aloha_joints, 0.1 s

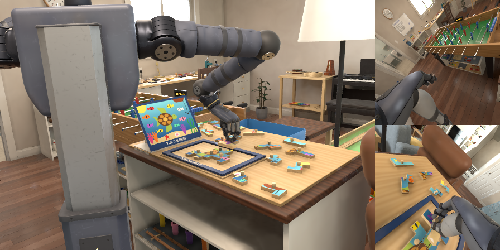R joints 44 84 -81 121 -121 98 -7, 264 -474 93, 1 -1 -100, -62 -78 0, 4, tips 15 38 125, 24 58 126, 6 56 126, -10 40 63, -22 39 57. L joints 77 50 -53 115 61 -97 52, 540 219 387, 0 0 -100, -100 0 0, 96, tips 15 12 123, 21 -106 124, 4 -106 125, -13 -107 122, -28 -104 102. Torso joints 818. Base. Camera -908 -139 473, 96 -14 -25, -16 -99 -5
[1.338, 0.874, -0.929, 1.999, 1.058, -1.694, 0.914, 1.00, 0.015, 0.012, 0.123, 0.021, -0.106, 0.124, 0.004, -0.106, 0.125, -0.013, -0.107, 0.122, -0.028, -0.104, 0.102, 0.764, 1.474, -1.416, 2.120, -2.110, 1.716, -0.124, 0.04, 0.015, 0.038, 0.125, 0.024, 0.058, 0.126, 0.006, 0.056, 0.126, -0.010, 0.040, 0.063, -0.022, 0.039, 0.057, 0.818, 0.000, 0.000, 0.000]

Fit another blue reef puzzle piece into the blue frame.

[1.338, 0.874, -0.929, 1.999, 1.058, -1.693, 0.914, 1.00, 0.015, 0.012, 0.123, 0.021, -0.106, 0.124, 0.004, -0.106, 0.125, -0.013, -0.107, 0.122, -0.028, -0.104, 0.102, 0.718, 1.427, -1.437, 2.261, -2.115, 1.773, 0.066, 0.00, 0.015, 0.042, 0.124, 0.023, 0.055, 0.125, 0.006, 0.055, 0.125, -0.010, 0.040, 0.063, -0.021, 0.039, 0.057, 0.818, 0.000, 0.000, 0.000]
